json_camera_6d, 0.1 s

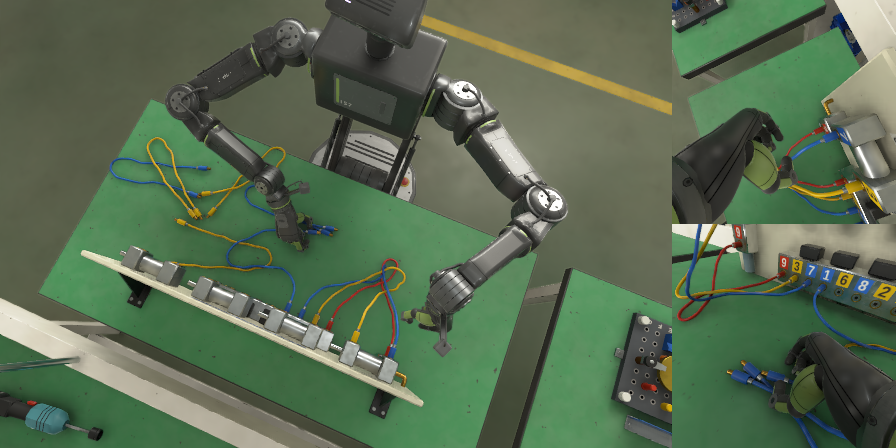R -78 34 1287, 51 25 82, -11 97 -22, 16, tips 19 25 106, 17 68 108, 7 43 74, -10 40 66, -22 39 59. L 176 228 1002, -60 24 76, -77 -41 -49, 15, tips 17 -26 106, 17 -68 107, 6 -44 74, -10 -41 66, -21 -39 59. Base. Camera 2110, 0 -24 -97
{"right": {"position": [-0.078, 0.034, 1.287], "rotation": [0.852, -0.020, -0.523, -0.115, 0.968, -0.225], "gripper": 0.016, "thumb": [0.019, 0.025, 0.106], "index": [0.017, 0.068, 0.108], "middle": [0.007, 0.043, 0.074], "ring": [-0.010, 0.040, 0.066], "little": [-0.022, 0.039, 0.059]}, "left": {"position": [0.176, 0.228, 1.002], "rotation": [-0.193, 0.881, -0.433, -0.773, -0.408, -0.485], "gripper": 0.015, "thumb": [0.017, -0.026, 0.106], "index": [0.017, -0.068, 0.107], "middle": [0.006, -0.044, 0.074], "ring": [-0.010, -0.041, 0.066], "little": [-0.021, -0.039, 0.059]}, "base": [0.000, 0.000, 0.000]}

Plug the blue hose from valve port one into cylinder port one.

{"right": {"position": [-0.079, 0.037, 1.290], "rotation": [0.854, -0.022, -0.520, -0.117, 0.965, -0.234], "gripper": 0.013, "thumb": [0.017, 0.027, 0.106], "index": [0.017, 0.068, 0.108], "middle": [0.007, 0.043, 0.074], "ring": [-0.010, 0.040, 0.066], "little": [-0.021, 0.039, 0.058]}, "left": {"position": [0.176, 0.228, 1.002], "rotation": [-0.193, 0.881, -0.432, -0.773, -0.408, -0.485], "gripper": 0.015, "thumb": [0.017, -0.026, 0.106], "index": [0.018, -0.068, 0.108], "middle": [0.006, -0.044, 0.074], "ring": [-0.010, -0.041, 0.065], "little": [-0.021, -0.040, 0.059]}, "base": [0.000, 0.000, 0.000]}
